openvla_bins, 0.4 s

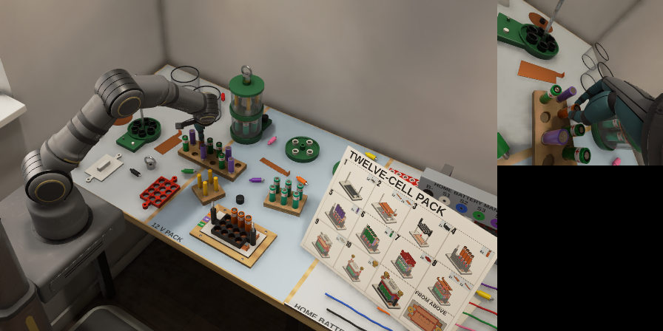R -144 -92 1738, 0 72 69, -18 -68 71, 5, tips 13 27 105, 13 52 105, 6 37 55. Base. Camera 2029, 0 -72 -69

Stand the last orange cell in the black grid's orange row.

129 86 84 128 128 128 0 128 128 128 128 128 128 128 128 127 128 128 128
